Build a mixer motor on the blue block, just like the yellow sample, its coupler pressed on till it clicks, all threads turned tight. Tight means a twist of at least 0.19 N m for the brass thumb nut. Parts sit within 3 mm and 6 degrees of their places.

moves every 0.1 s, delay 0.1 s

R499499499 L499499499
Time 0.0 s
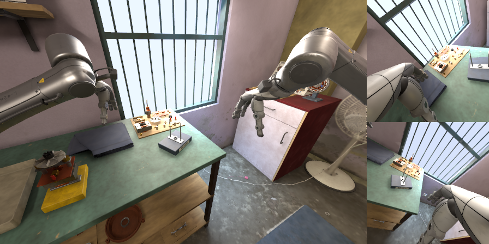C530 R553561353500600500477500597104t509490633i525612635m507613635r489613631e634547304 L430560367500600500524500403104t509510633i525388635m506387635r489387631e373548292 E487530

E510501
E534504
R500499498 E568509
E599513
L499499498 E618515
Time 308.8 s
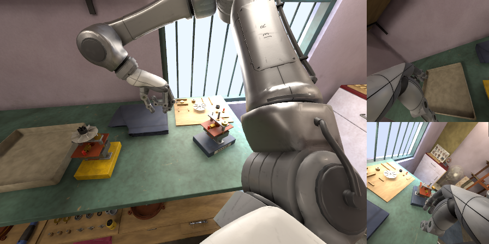C539 R471568350502600500598498520025t515530634i526571635m507572635r489544571e523491352 L361556306500600500569500427104t509510633i525388635m506387635r489387631e356545211 E457539

hold
hold
hold
hold
hold
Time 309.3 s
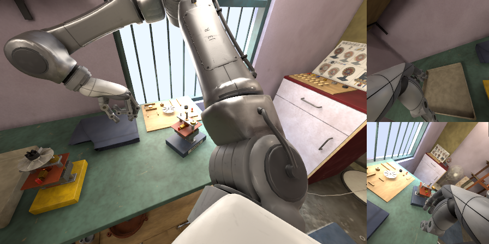C539 R450569342502600501592498538025t515530634i526571635m507572635r489544571e501492354 L350556279500600500581500441104t509510633i525388635m506387635r489387631e362545185 E446538

hold
R501500500t500499500i500501500m500501500
R501502506
R501505513500499500500t500507499i499497500m500497500r500500499
R501510526t500500501i500500501m500499500r500500501
R501515537501498501500t500503500i500499500m500499500r500500501
R501518545502497501500t501513497i499493498m500493498r500500498
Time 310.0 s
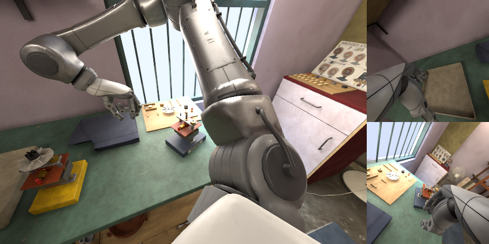C539 R450573353502600501592498540023t515531634i526571636m507571635r489544572e502495357 L350556279500600500581500441104t509510633i525388635m506387635r489387631e362545185 E446538

R501519549502497501500t500499500i500499500m500499500r500500499
R500520551502497501500t499496501r500500501e502514509
R501520551502497501500r500500501e501513508
R500519551502497502500r500500501e499515509
R500519551502497502500e498517509
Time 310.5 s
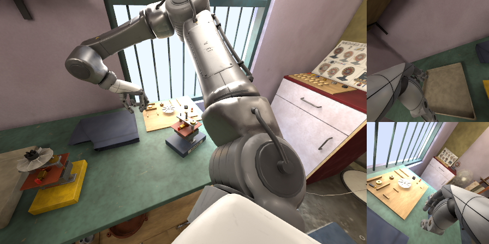C539 R449583377501600502590498544022t515532634i526570636m507570635r489544571e504501362 L350556279500600500581500441104t509510633i525388635m506387635r489387631e362545185 E446538

R501520551502497501500e495518508
R501520551502497501500e493519507
R500520551502497502500
R500520550503497502500
R500520550503497501500
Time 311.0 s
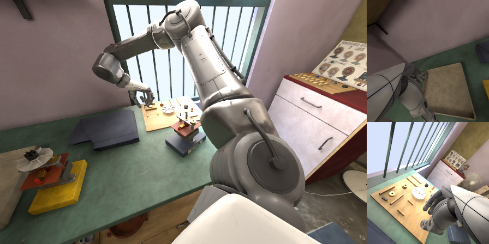C539 R449595407500600504587499548022t515531634i526570636m507570635r489544572e502513367 L350556279500600500581500441104t509510633i525388635m506387635r489387631e362545184 E446538

R500519550502497501500
R500519549502497502500
R500519546503497502500
R499517537503497501500
R498514527
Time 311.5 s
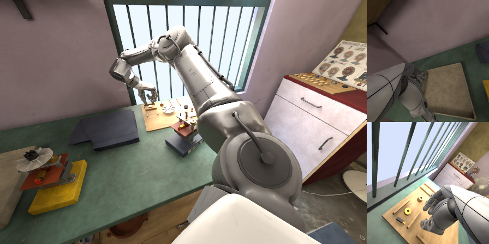C539 R449605430499600505585499552022t515531634i526570636m507570635r489544572e497524369 L350556279500600500581500441104t509510633i525388635m506387635r489387631e362545184 E446538

R496514519
R495515514
R496513511
R497510508
R498505503
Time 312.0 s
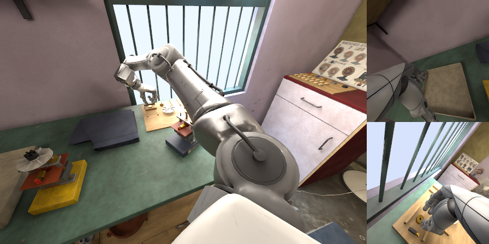C539 R447613440498600506585498553022t515531634i526570636m507570635r489544572e490535369 L350556279500600500581500441104t509510633i525388635m506387635r489387631e362545184 E446538

R500501500
R500498499
hold
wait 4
R500498498
R500498497
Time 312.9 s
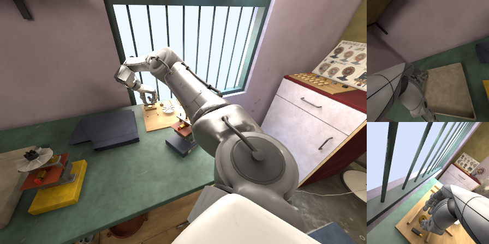C539 R446614441498600507585498553022t515531634i526570636m507570635r489544572e488538369 L350556279500600500581500441104t509510633i525388635m506387635r489387631e362545184 E446538

hold
hold
hold
R501500498
R501502497
R501504497
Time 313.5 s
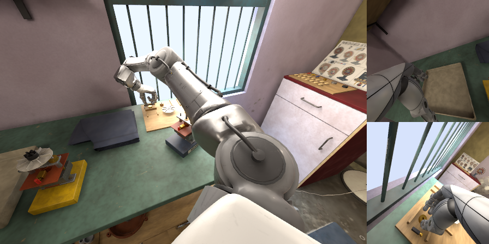C539 R446614440498600507585498553022t515531634i526570636m507570635r489544572e488538369 L350556279500600500581500441104t509510633i525388635m506387635r489387631e362545184 E446538

R501506498
R501506498
R501506498
R501504498
R501502498
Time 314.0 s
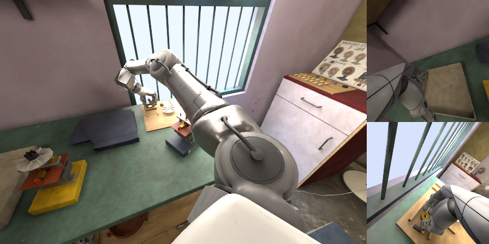C539 R446618440498600507585498553022t515531634i526570636m507570635r489544572e488539369 L350556279500600500581500441104t509510633i525388635m506387635r489387631e362545184 E446538

hold
hold
R501499499
hold
hold
hold
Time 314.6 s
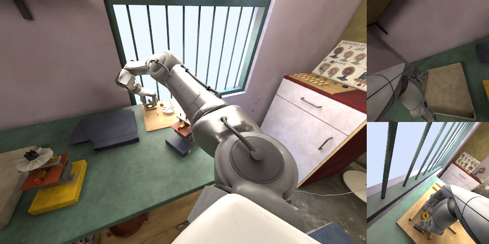C539 R446618440498600507585498553022t515531634i526570636m507570635r489544572e488540369 L350556279500600500581500441104t509510633i525388635m506387635r489387631e362545184 E446538

Rt501504500i500496500m500497501
Rt501506500i500495500m500496501
Rt501506500i500494500m500495500
Rt500503499i500498499m500499499
Rt501508497i499496498m500497498r500500498
Rt501513496i499494498m500495498r500500497
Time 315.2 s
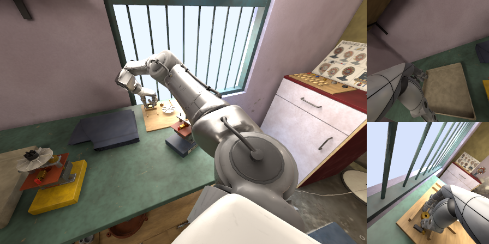C539 R446618440498600507585498553017t516534635i526567635m507567635r489544571e488540369 L350556279500600500581500441104t509510633i525388635m506387635r489387631e362545184 E446538

R501496498t501514496m500495498r500500497
R502491498500499500500t501513496i499493498m500494498r500500497
R504488495500497500500t501512496r500500497
R508486489500495500500t501512496i498492497r500500497
R514484482500491500500t501512497r500500497
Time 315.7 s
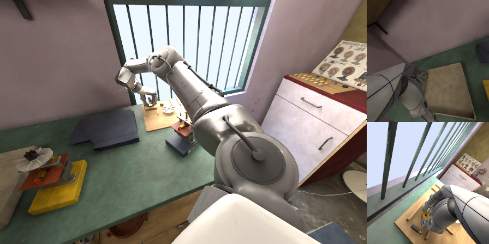C539 R447615439498600507583498556015t516535634i526566636m507567635r489544566e490537369 L350556279500600500581500441104t509510633i525388635m506387635r489387631e362545184 E446538

R520482475500487500500t501513497i498493498r500501497
R524481469499484500500t501513496r500501497
R525480467499483500500t501513496r500501497e549472502
R525479466499482500500t501513496r500501498
R525479466499482500500t501513497
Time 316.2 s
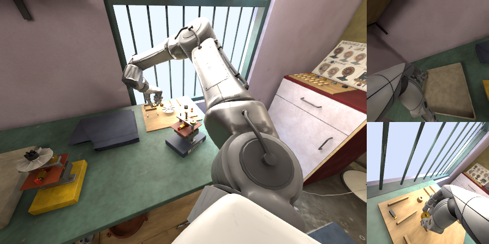C539 R459605423495600506563498578015t516535634i526567636m507566635r489545561e518517371 L350556279500600500581500441104t509510633i525388635m506387635r489387631e362545184 E446538

R526480466499482500500t501513497r500502499
R526479466499482499500t501513496
R526479466499482499500t501513496
R526479466499482499500t501513496
R526479467499482499500t501513496
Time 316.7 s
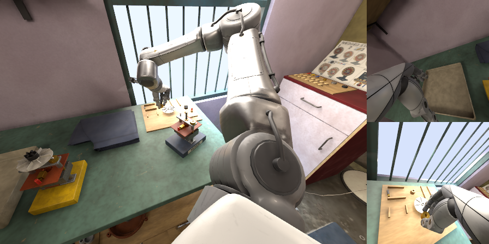C539 R472595405494600504533498594015t516535634i526567636m507566635r489547560e547511367 L350556279500600500581500441104t509510633i525388635m506387635r489387631e362545184 E446538

R526479466499482500500t501513496
R526480466499482500500t501513496
R526480466500481499500t501513496
R526479467500481499500t501513496
R526479467499482500500t500513496
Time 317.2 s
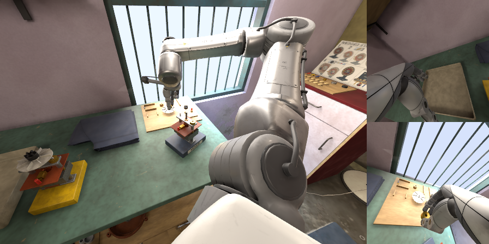C539 R484586389493600503503497600015t516535634i526567636m507566635r489547560e570517360 L349556280500600500581500441104t509510633i525388635m506387635r489387631e362546185 E446538

R525481468499483500500t500513496e541534479
R522483471499484499500t500513496
R517488477499487499500t500513496
R512497485499492499500t500513496i499493498
R506504491499496500500t500513496
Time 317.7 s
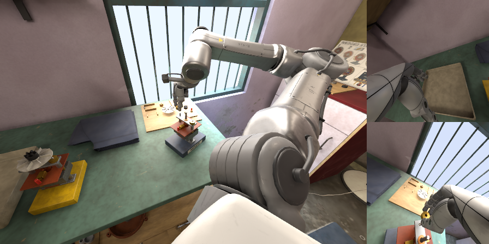C539 R495578375493600501476498597015t516535634i526567636m507566635r489547560e591534349 L349556280500600500581500441104t509510633i525388635m506387635r489387631e361546185 E446538

R503508495499498500500t500513496
R501507498t500509497i499495498m500496498
R501503499t500509497
Rt500509497
R500499499t500509498i499495499m500497499
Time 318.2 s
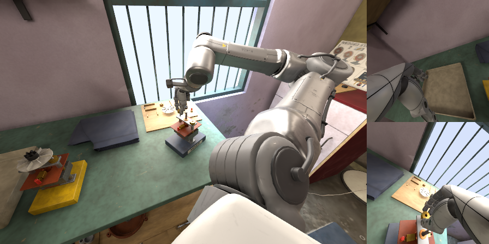C539 R496581374493600499473499596016t516535634i526567635m507566635r489547560e594537347 L349556280500600500581500441104t509510633i525388635m506387635r489387631e362546185 E446538

R500499499t500509498
Rt500509498
Rt500509498
Rt500509497
Rt500509497
R501499499500502500500t500509497
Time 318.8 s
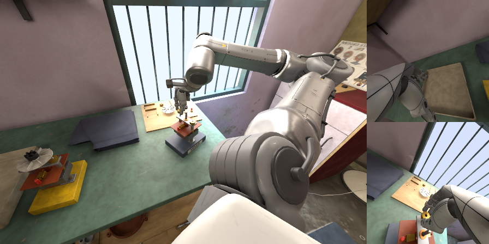C539 R496581374493600499473499596016t516535634i526567636m507567635r489547560e594536347 L349556280500600500581500441104t509510633i525388635m506387635r489387631e362546185 E446538

R501500499500504500500t500509498
R501501499500504500500t500509498
R500502498t500509498
R500502498500501500500t500509497
R501503498t500509497
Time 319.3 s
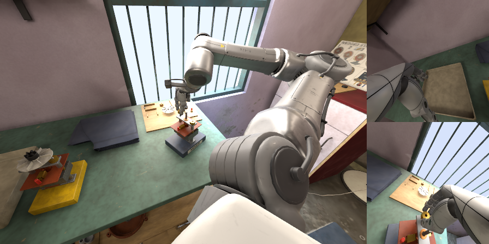C539 R496583374493600500478499597016t516535634i526567636m507567635r489547560e593535348 L349556280500600500581500441104t509510633i525388635m506387635r489387631e362546185 E446538

R501503499t500509497
R500503499t500509498
R500502499t500509498
R500502499t500509498
R501502499t500509498
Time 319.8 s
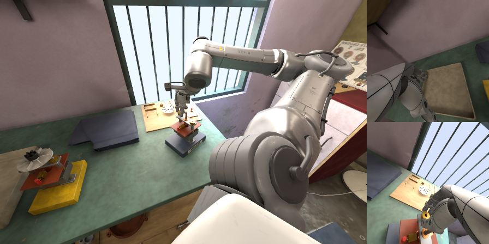C539 R496585374493600499478499598016t516535634i526567636m507567635r489547560e593535348 L349556280500600500581500441104t509510633i525388635m506387635r489387631e362546185 E446538

Rt500509498
Rt500510497
Rt500510497m499496498
Rt500511497
R500499499t500514496i499493498m500494498
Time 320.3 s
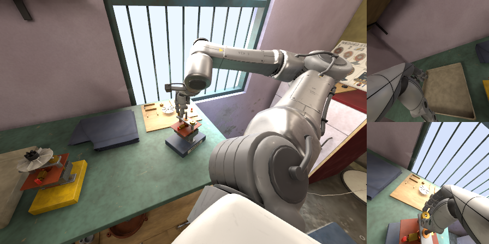C539 R496585374493600499478499598016t516534634i526567636m506566635r489547560e593535348 L349556280500600500581500441104t509510633i525388635m506387635r489387631e362546185 E446538

R500500499500502500500t500516495i499491497m500494498
R501501499500505500500t500517494
R501501499500510500500t500512496i499494498m500496498
R500500499500520500500t500514496i498494498m500495498
R500500498500533500500t500516496i498493498
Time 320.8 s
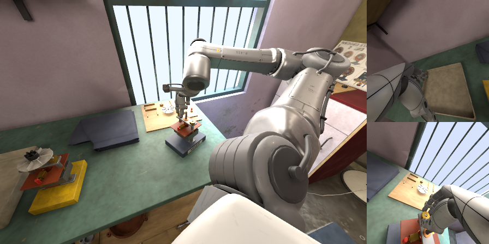C539 R496586374492600500489499599015t516535634i527566635m507566635r489547560e589530351 L349556280500600500581500441104t509510633i525388635m506387635r489387631e362546185 E446538

R500500498500542499500t500518495i498492498m500494498
R500500499500546499500t500517494i498492497
R499500499500546499500t500517494e440464520
R500500499500546499500t500518494
R500500499500546499500t500517495
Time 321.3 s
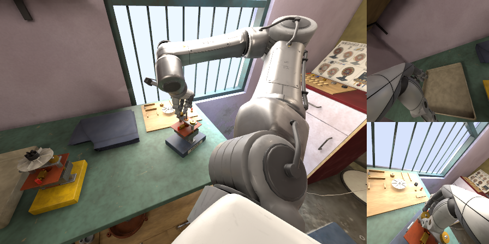C539 R496586374494600505555500583015t516535634i526566635m507566635r489547560e568515361 L349556280500600500581500441104t509510633i525388635m506387635r489387631e362545185 E446538

R500500499499546499500t500517495i499492498
R500500499499546500500t500517495e467492508
R500500500500546500500t500517494
R500500500500536500500t500517494
R501500500499518500500t500517494m499493497
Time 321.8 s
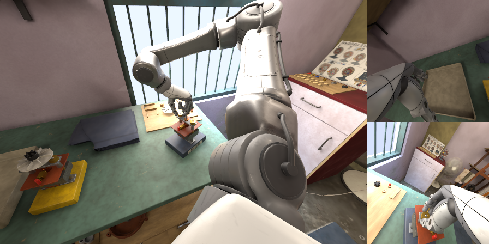C539 R496586374500600508599499514015t516535634i526566635m507566635r489547560e549509365 L350556280500600500581500441104t509510633i525388635m506387635r489387631e362546185 E446538

R501500499499505500500t500517495
Rt500517494
Rt500518495
Rt500509498i499496499m500497499
Rt500499500i500499500m501500500
R501499499499495500500i500501500m500501500
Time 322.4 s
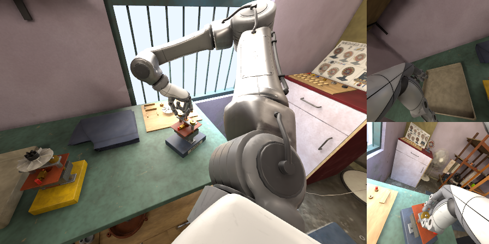C539 R496586374502600507600499498015t516535634i526566635m506566635r489547560e548510366 L350556280500600500581500441104t509510633i525388635m506387635r489387631e362546185 E446538

R501499500497488500500
R500499500495478499500t500500499i500501500m500501500
R500499499496465499500i500502500m500502500
R500499499498457499500t500498500i500503500m500503500e513498495
R501498498499454499500m500503500
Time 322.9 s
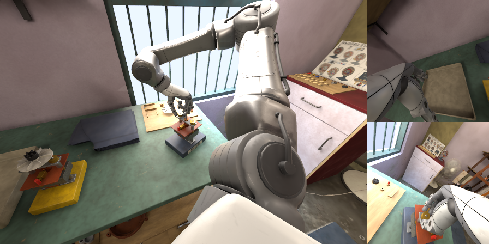C539 R496586374501600501595498530019t516532634i526567636m506568635r489547560e550510365 L350556279500600500581500441104t509510633i525388635m506387635r489387631e362545184 E446538

R501498498500454500500m500501500
R501499498501454500500i500501500r500498504
R501499498501454501500r500497507
R501499498500454501500i499501500r500497507
R502499499500454501500m500501500r500499506
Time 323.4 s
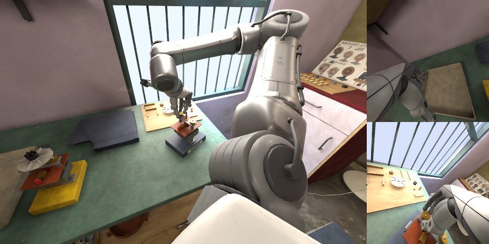C539 R496586374501600502540498591023t515530634i526570635m506570635r489545564e568515361 L350556280500600500581500441104t509510633i525388635m506387635r489387631e362545185 E446538

R502499499500454501500r500500504e555543474
R502498499501464501500
R501499499501482501500
R500499499r500500501
hold
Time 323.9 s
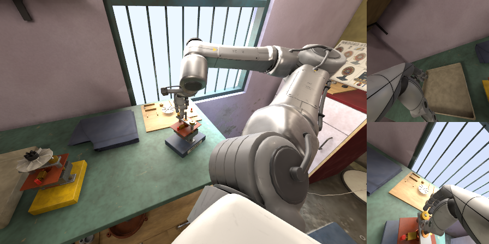C539 R496586374500600503474498597024t515530634i525571636m506571635r489544571e590532350 L349556280500600500581500441104t509510633i525388635m506387635r489387631e361546185 E446538

hold
R501499498500501501500t500503500i500496500m500497500
R501500498500503501500t501505500i500495500m500496500
R500500499500508500500i500495500m500495500
R500499499500515500500t501504500i500499500m500495500
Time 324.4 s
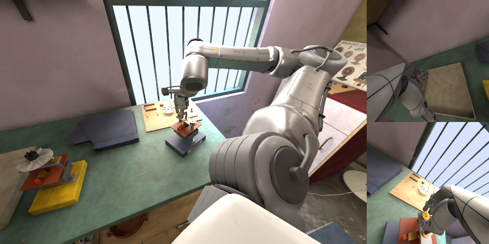C539 R496586374499600502478498598018t516533634i526568636m506568635r489544571e589531351 L349556280500600500581500441104t509510633i525388635m506387635r489387631e361546185 E446538

R499499499500529500500t500503499i500497499m500499499
R499500498500542500500t501509497i499495498m500498498r500500498
R499500499500547499500t501516495i499491497m500495497r500500497
R499499499500548499500t501517495m500494498r500500497e440465519
R499498499500549499500t501517495r500500497
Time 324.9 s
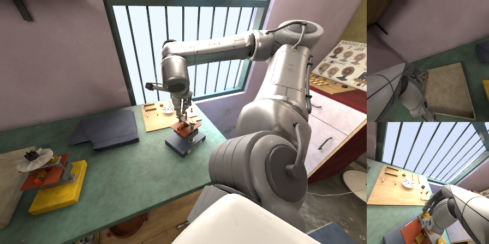C539 R496586374500600502533498594015t516534634i526566635m506566634r489544570e571517360 L349556280500600500581500441104t509510633i525388635m506387635r489387631e362546185 E446538

R499498500500549499500t501516495r500500497
R499499500500548499500t501516495r500500497
R500499501500548499500t501516495r500500497e469495508
R500499501499549500500t501516495i498491498r500501497
R500499501500546500500t501516495r500501497e484502505
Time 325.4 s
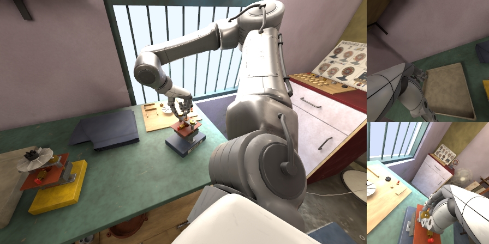C539 R496586374502600501594498534015t516535634i526566635m507565635r489544565e550509365 L349556280500600500581500441104t509510633i525388635m506387635r489387631e362545185 E446538

R501499501500529500500t501516495i498491497r500501497
Rt501516495r500501498
Rt501516495
Rt501516494r500501499
R501499499500500500500t501516494
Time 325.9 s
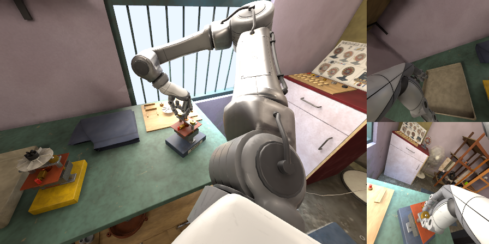C539 R496586374502600500600498491015t516535634i526566635m506565635r489546561e547510366 L350556280500600500581500441104t509510633i525388635m506387635r489387631e362545185 E446538

Rt501516494
Rt501516495
Rt501516495
R501499499t501516495
Rt501516495
Rt501516495
Rt501517495
Rt501516496i498492498
Rt501508498i499496499m500498499
R500498500t500500499i500500499m500501500
R500498500500495500500t500499500i500501500
R500498500500488500500
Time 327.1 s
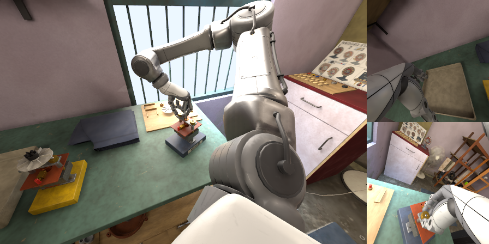C539 R496586374502600500600498492017t516533634i526567635m506566635r489546560e547510366 L350556280500600500581500441104t509510633i525388635m506387635r489387631e362545185 E446538

R500498499500476501500t500499500i500501500m500501500
R501499498500462501500i500501500m500501500
R501499498500454500500t500498500i500502500m500501500
R501499498501452500500t500499500i500501500e520499493
R501499498501452500500
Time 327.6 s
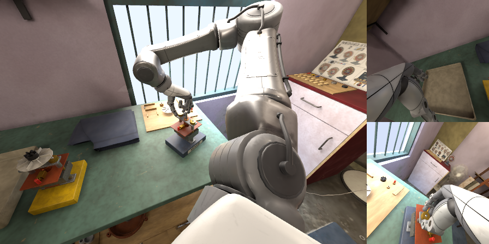C539 R496586374502600500591498542020t515532634i526569636m506568635r489546560e552510365 L350556280500600500581500441104t509510633i525388635m506387635r489387631e362545185 E446538

R501498498501452500500i500501500m500501500r500499502
R501499498500452500500r500498504
R501499498500452500500m500502500r500499506
R502499498500452501500r500499506
R502499499500452501500r500499506e557546473
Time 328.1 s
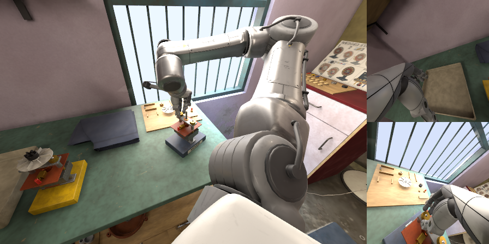C539 R496586374501600502515498599022t515531634i526570636m506570635r489545565e580522356 L349556280500600500581500441104t509510633i525388635m506387635r489387631e362545185 E446538

R502499499501465501500t500499500
R501499499501484502500r500500503
R500499499500496501500
Rr500500501
Ri499499500
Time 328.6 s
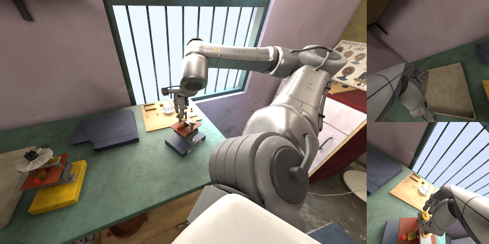C539 R496585374500600502474498597024t515531634i526570636m506570635r489544571e590532350 L349556280500600500581500441104t509510633i525388635m506387635r489387631e362546185 E446538

R501499498500501501500t500503500i499495500m500497500
R500500498500502501500t501504500i500494500m500495500
R500500499500506500500i500494499
R500499499500512500500t500501500i500500499m500495500
R499499498500523500500t500504499i499496499m500499499
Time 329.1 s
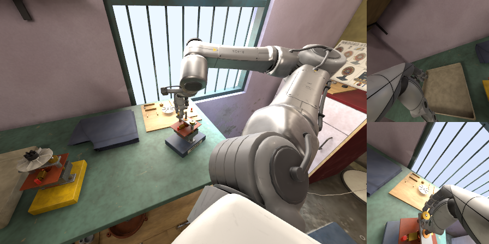C539 R496586374499600502481498598017t516533634i526566636m506567635r489544571e588530352 L349556280500600500581500441104t509510633i525388635m506387635r489387631e361545185 E446538

R499499498500537500500t501511497i499493498m500497498r500500497
R499499498500546499500t501517495i498490497m500493496
R499499498500548499500t501516495r500500497
R500499498500548499500t501515495i498491497m500492497r500500497e443470516
R500499499500548499500t501515495r500500497
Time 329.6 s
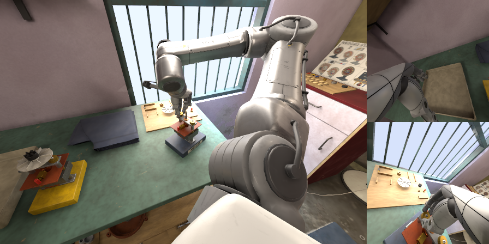C539 R496586374500600502543498590015t516535634i526565635m507566635r489544568e568515361 L349556280500600500581500441104t509510633i525388635m506387635r489387631e362545185 E446538

R500498499500549499500t501515495r500500497
R500499499499549499500t501515495r500501497
R500499499499549500500t501515495r500501497e474496506
R500499499500548500500t501515495r500501497
R500498499500535500500t501515495
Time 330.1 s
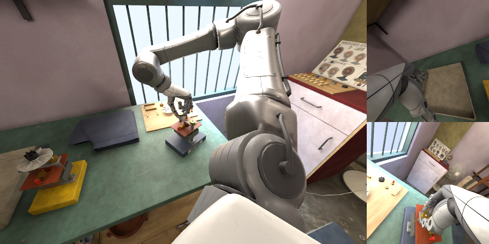C539 R496586374502600501599498514015t516535633i526565635m507566635r489545563e548509366 L350556279500600500581500441104t509510633i525388635m506387635r489387631e362545184 E446538

R500498499500516500500t501515495r500501498
R500499498500504500500t501515495
Rt501515495r500502499
Rt501511497i499492498m499493497
Rt500505499i499496499m500497499r499500500
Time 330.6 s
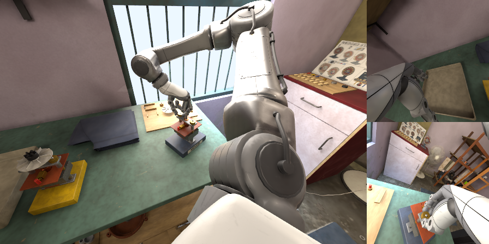C539 R496586374502600500599498490015t516535633i526565635m507566635r489547560e547510366 L350556279500600500581500441104t509510633i525388635m506387635r489387631e362545184 E446538

R500498498500499500500t500499500i499500500m501500500r500499500
R500498498500494500500i500501500m500501500
R500498498500487500500m500501500
R500499498500476500500t500499500i500500499
R501499498500463500500i500501500m500501500
R501499498500454501500t500498500i499501500m500502500e515497494
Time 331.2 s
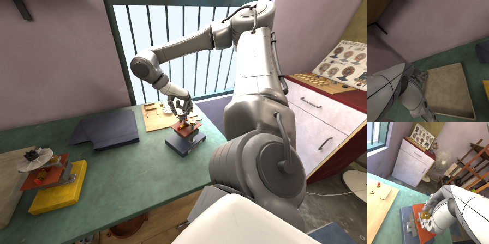C539 R496586374502600500599498517019t516533634i526568636m507568635r489546560e549510366 L350556280500600500581500441104t509510633i525388635m506387635r489387631e362545185 E446538

R501498498500452501500t500499500
R501498498501452500500i500501500r500499502
R501499499501452500500t500501500
R501499499501452500500
R501499499500452500500t500500501i500501500r500499504
